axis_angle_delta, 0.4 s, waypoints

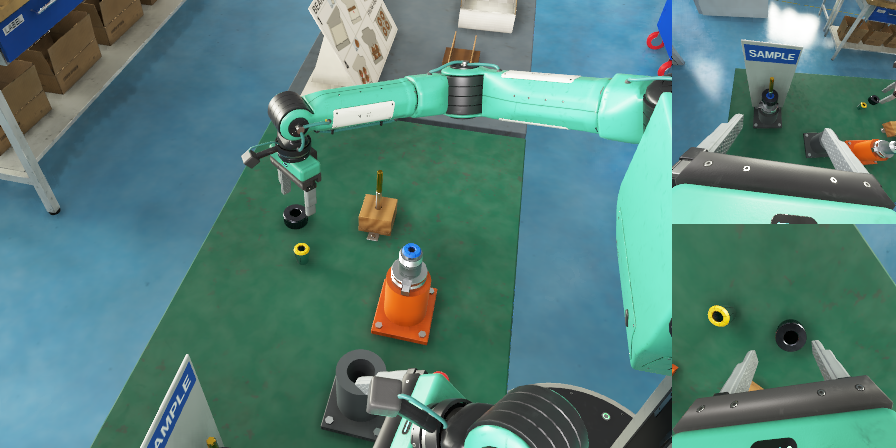R 724 -207 76, -1 3 -100, 79 -62 -2, 76. L 487 391 361, 71 -18 -68, -21 -98 3, 110. Base. Camera 428 635 943, 17 -66 -73, -97 -23 -2

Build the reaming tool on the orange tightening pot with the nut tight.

right position: 0.7 -0.4 -0.5; rotation: -0.89 -0.40 -0.23 0.9
left position: -0.1 0.0 0.0; rotation: 0.29 -0.84 -0.46 0.1
base: 0.1 0.0 0.1
